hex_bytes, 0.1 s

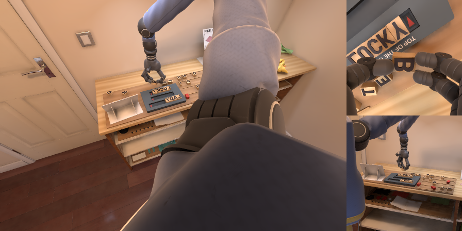R -133 624 804, -1 100 1, -96 -1 28, 28, tips 0 -26 158, 15 24 160, -15 25 160. Base. Head -59 51. Camera 708, 0 78 62, 100 0 0

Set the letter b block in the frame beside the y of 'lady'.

88A7B77FE80B7FE5D3E8A800800800800800800800800800800800800800800
